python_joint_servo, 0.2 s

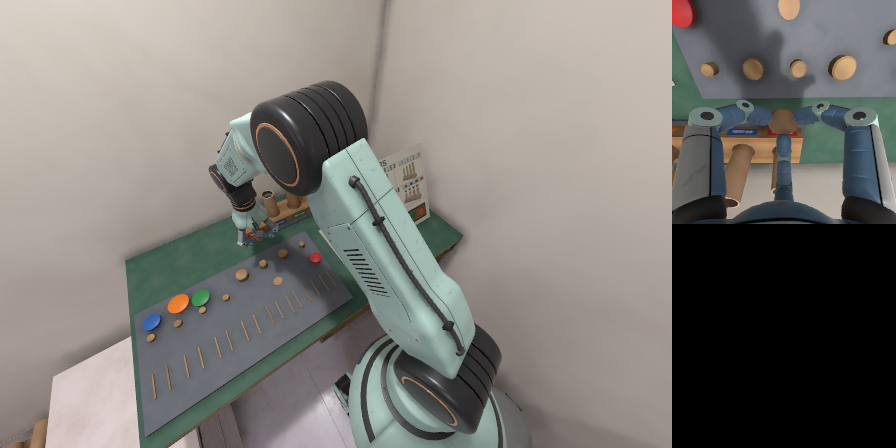R joints -14 34 91 -1 49 -44, 525 138 115, 0 1 -100, 51 86 1, 29, tips 0 -23 132, 19 10 132, -20 11 133. Torso joints 303. Base. Camera 34 168 700, 53 -35 -77, -56 -83 0
arm.servo_j([-0.249, 0.600, 1.582, -0.020, 0.856, -0.776])
arm.gripper.move(0.029)
arm.move_thumb(0.000, -0.023, 0.132)
arm.move_index(0.019, 0.010, 0.132)
arm.move_middle(-0.020, 0.011, 0.133)
torso.move(0.303)
base.move(0.000, 0.000, 0.000)

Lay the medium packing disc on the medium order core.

arm.servo_j([-0.186, 0.659, 1.397, -0.025, 0.980, -0.916])
arm.gripper.move(0.014)
arm.move_thumb(0.000, -0.020, 0.131)
arm.move_index(0.014, 0.008, 0.130)
arm.move_middle(-0.014, 0.008, 0.130)
